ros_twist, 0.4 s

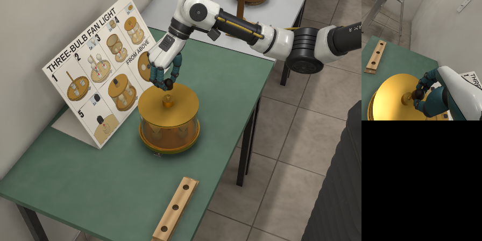R 555 -344 225, 0 1 -100, 75 66 1, 18, tips 15 29 124, 24 64 125, 6 61 125, -10 43 56, -22 41 51. Base. Camera 510 588 1115, 1 -66 -75, -100 0 -1

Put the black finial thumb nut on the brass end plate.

twist: {linear: {x: 0.003, y: 0.003, z: -0.029}, angular: {x: 0.02, y: 0.01, z: 1.03}}
gripper: {position: 0.003}
thumb: {thumb_x: 0.000, thumb_y: 0.000, thumb_z: 0.000}
index: {index_x: 0.000, index_y: 0.000, index_z: 0.000}
middle: {middle_x: 0.000, middle_y: 0.000, middle_z: 0.000}
ring: {ring_x: 0.000, ring_y: 0.000, ring_z: 0.000}
little: {little_x: 0.000, little_y: 0.000, little_z: 0.000}
cmd_vel: {linear: {x: 0.000, y: 0.000}, angular: {z: 0.000}}
